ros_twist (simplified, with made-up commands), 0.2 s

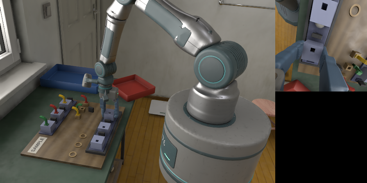R 342 -403 61, 1 0 -100, 93 -36 1, 48. Base. Camera 436 630 777, -21 -85 -49, -98 20 7

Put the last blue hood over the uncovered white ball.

twist: {linear: {x: 0.002, y: -0.002, z: -0.056}, angular: {x: 0.00, y: 0.00, z: 0.00}}
gripper: {position: 0.039}
cmd_vel: {linear: {x: 0.000, y: 0.000}, angular: {z: 0.00}}
